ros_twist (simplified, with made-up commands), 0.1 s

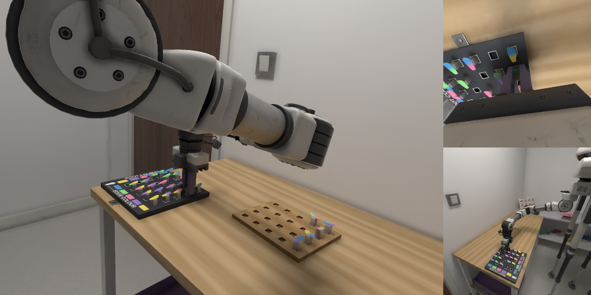R 605 352 32, 0 -1 -100, 7 -100 1, 12. Base. Camera 163 -272 382, 64 72 -27, 76 -64 9

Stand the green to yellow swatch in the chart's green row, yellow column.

twist: {linear: {x: 0.000, y: 0.000, z: 0.000}, angular: {x: 0.00, y: 0.00, z: 0.00}}
gripper: {position: 0.022}
cmd_vel: {linear: {x: 0.000, y: 0.000}, angular: {z: 0.00}}
